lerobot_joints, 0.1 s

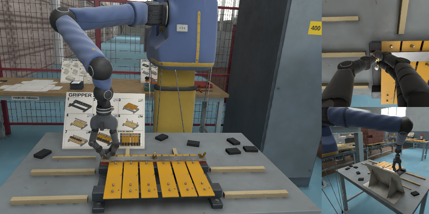R joints 79 58 -104 91 -67 -6 40, 723 -504 97, -1 0 -100, 14 99 0, 0, tips 0 -10 174, 15 5 176, -15 18 177. Torso joints 918. Base. Camera 1698 -451 607, -94 17 -30, 17 98 5
{"j1.pos": 78.8, "j2.pos": 58.5, "j3.pos": -103.9, "j4.pos": 90.8, "j5.pos": -67.3, "j6.pos": -6.2, "j7.pos": 40.1, "grip.pos": 0, "thumb_x.pos": 0.0, "thumb_y.pos": -9.5, "thumb_z.pos": 173.9, "index_x.pos": 15.2, "index_y.pos": 5.1, "index_z.pos": 175.9, "middle_x.pos": -15.2, "middle_y.pos": 17.9, "middle_z.pos": 176.7, "t1.pos": 918.2, "forward.pos": 0.0, "left.pos": 0.0, "turn_left.pos": 0.0}

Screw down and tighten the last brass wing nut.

{"j1.pos": 77.9, "j2.pos": 58.4, "j3.pos": -102.8, "j4.pos": 90.5, "j5.pos": -67.5, "j6.pos": -6.5, "j7.pos": 46.9, "grip.pos": 0, "thumb_x.pos": 0.0, "thumb_y.pos": 11.8, "thumb_z.pos": 162.1, "index_x.pos": 15.2, "index_y.pos": -11.3, "index_z.pos": 167.3, "middle_x.pos": -15.2, "middle_y.pos": -6.8, "middle_z.pos": 164.6, "t1.pos": 917.8, "forward.pos": 0.0, "left.pos": -0.1, "turn_left.pos": 0.0}
